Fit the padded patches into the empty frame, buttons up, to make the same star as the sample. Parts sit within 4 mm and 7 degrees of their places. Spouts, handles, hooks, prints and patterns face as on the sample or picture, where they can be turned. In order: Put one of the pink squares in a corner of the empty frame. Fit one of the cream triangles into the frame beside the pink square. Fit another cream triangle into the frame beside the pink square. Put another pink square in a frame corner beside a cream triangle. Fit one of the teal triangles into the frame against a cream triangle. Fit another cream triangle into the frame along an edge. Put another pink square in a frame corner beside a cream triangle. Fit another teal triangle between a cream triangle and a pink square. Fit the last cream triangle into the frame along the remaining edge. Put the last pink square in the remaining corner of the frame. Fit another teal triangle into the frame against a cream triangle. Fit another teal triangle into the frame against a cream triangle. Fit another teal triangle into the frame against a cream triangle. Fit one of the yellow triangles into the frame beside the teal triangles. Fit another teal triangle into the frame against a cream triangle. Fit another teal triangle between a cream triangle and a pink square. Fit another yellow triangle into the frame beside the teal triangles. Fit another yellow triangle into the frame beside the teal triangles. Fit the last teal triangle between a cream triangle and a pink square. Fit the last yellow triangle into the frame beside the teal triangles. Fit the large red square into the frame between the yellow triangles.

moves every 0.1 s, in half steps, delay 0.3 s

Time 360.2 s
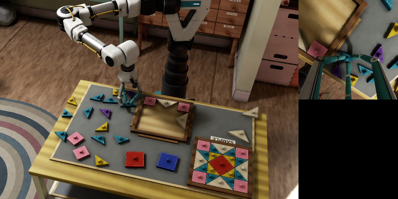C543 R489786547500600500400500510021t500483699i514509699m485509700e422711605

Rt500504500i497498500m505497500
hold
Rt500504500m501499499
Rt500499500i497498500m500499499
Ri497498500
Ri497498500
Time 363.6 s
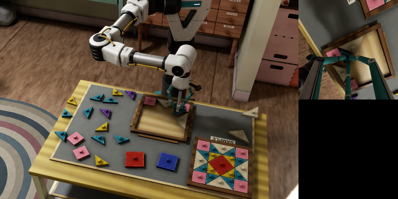C543 R547779532500600500407500463012t500486698i505504698m486508700e463715559

hold
hold
R508502499502490500500i489489494m513493495
R514506496504480499500t500508498i494492496m506496498
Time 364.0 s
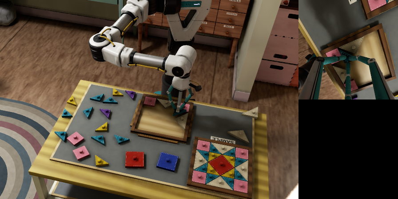C543 R547780532500600499408500462012t500486698i506504698m486508700e463716559

R514512498504480499500i494491496
R510514499t500509498
R506516501
R504516503
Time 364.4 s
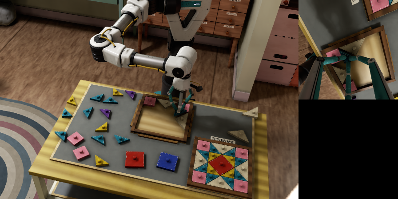C543 R548781531500600501410500456009t500485699i506504698m491506698e463716558

R504512503
R507508505t500510497i494491497m505495498
hold
R505502505
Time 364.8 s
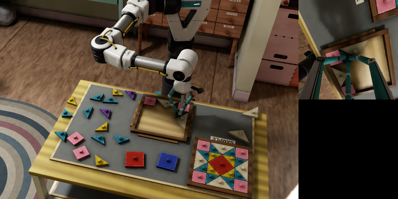C543 R549783531500600501412501453009t500485699i506504698m491506698e464717558

hold
hold
Ri495490496m505494497
hold
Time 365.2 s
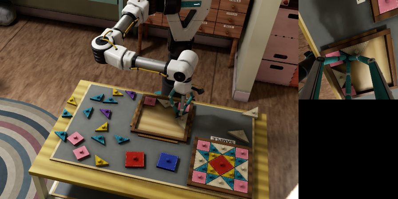C543 R549784532500600501412501453009t500485699i506504699m490506698e465718558

R502498502
hold
Rt500505498i497495498m503497499
Rt500501500i499500500m500500501
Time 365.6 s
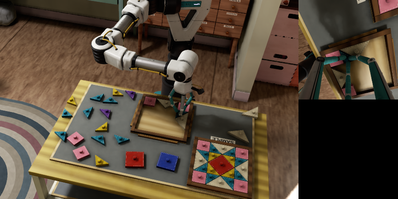C543 R549785532500600501412501453009t500485699i507503698m490505698e465718558

Rt500499500i501500500m499500500
Rt500499500i502501500m499501500
Rt500498500i502500500m498501500
Rt500497500i503501500m497501500
Rt500496500
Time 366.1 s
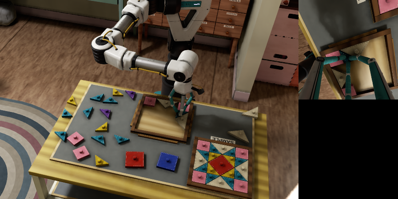C543 R549785532500600501412501453013t500483699i508504699m489506699e465718558

hold
Rt500499500
hold
R502494502t500501500
R500484502
R510472503500508500500t500502500i502501500m500501500
R527460505500524500500i505503500m499501500
R555458507500538500500i505504500m498502500
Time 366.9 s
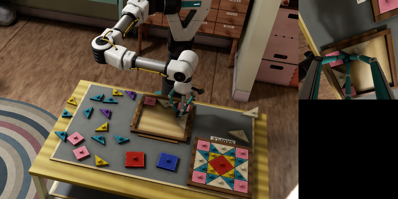C543 R549785532500600501412501453019t500480699i510505699m486507699e465718558

R586460507500548500500i504503501m498501501
R608468508500550502500t500499501
R622478508500552502500t500499500
R626486510498552500500
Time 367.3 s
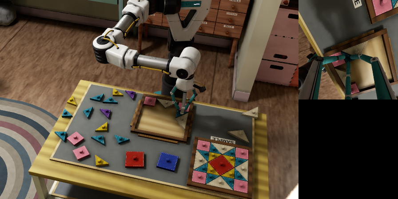C543 R554779532501600501407501465023t500482699i515509699m485509699e471716555

R629492511498552500500
R627496512498552500500
R629498511498552500500
R628498509498552500500
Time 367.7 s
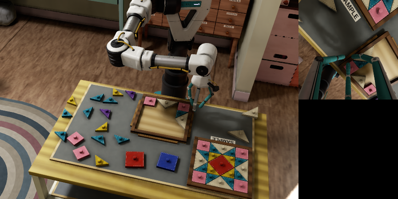C543 R570776533500600502401500488025t500481699i516510700m484509700e484715549

R628498509498552500500
R628498509500552500500
R629498511500552500500
R629498511498552498500
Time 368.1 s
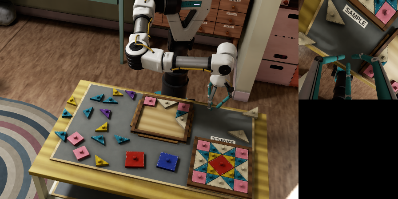C543 R590776534500600501401500517025t500481699i516510700m484509700e503715546

R627498512498552498500
R624500510498552500500
R620502510498552500500
R608504508498552500500
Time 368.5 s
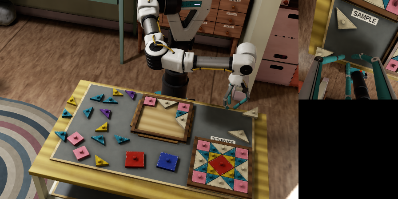C543 R610776535500600501410499544025t500481699i516510700m484509700e523714546

R586504507498552500500
R561504506498544498500
R539504505498530498500
R523502505
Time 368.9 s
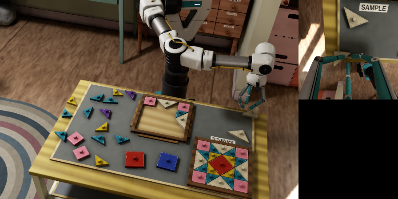C543 R631776537499600501429499570025t500481699i516510700m484509700e545713552

hold
R506498501500502500500
R502498502
hold
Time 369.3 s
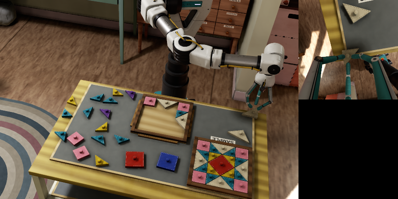C543 R637777537500600500441500581025t500481699i516510700m484509700e550712554

hold
hold
hold
hold
R498498502
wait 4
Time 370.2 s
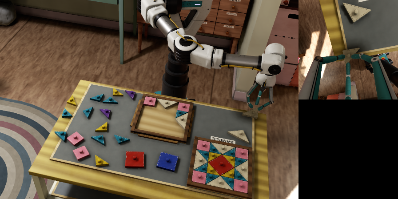C543 R638777537500600500442500581025t500481699i516510700m484509700e550712554

R498518502500502500500
R496536501
R496548501
R498544500
R500534502
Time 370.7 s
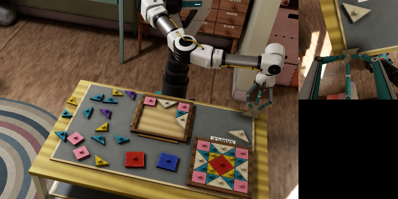C543 R637777537500600500442500581025t500481699i516510700m484509700e550713554

R500522502
hold
hold
hold
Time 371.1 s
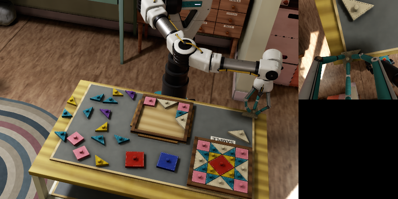C543 R637785537500600500443500582025t500481699i516510700m484509700e549716554

Rt500504500i495497500m505498500
hold
Rt500504500m505498500
Rt500504500i496498500m505497500
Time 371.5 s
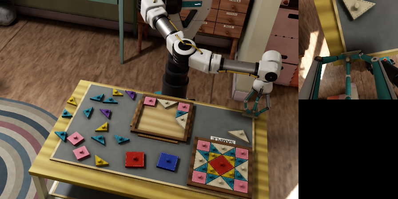C543 R637786537500600500443500582025t500481699i516509700m484509700e549717554

Rt500504500i496498500
Rt500499500i496498500m500499500
R500502502i499500500
Rt500506498i494496497m507496497
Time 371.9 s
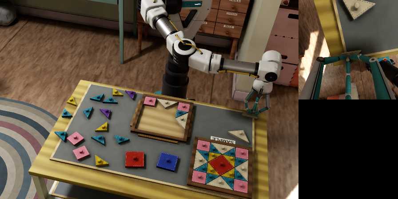C543 R637786537500600500443500582013t500486699i511506699m489506700e549717554

Rt500512497i488493495m514492495
Rt500515495i483490492m519489492
R500494502
R500484502
R492466503500496500500m517489493
R476446501500488500500t500510496i486492494m514490494
